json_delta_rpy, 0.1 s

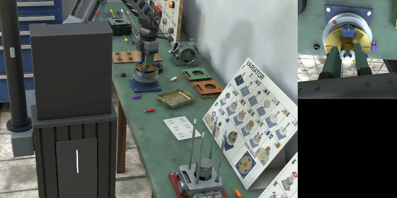R 319 -368 123, 0 0 -100, -97 -24 0, 28. Base. Camera -1361 121 946, 83 -25 -50, -26 -96 6

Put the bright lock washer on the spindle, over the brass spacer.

{"arm": {"grip": 0.41}}
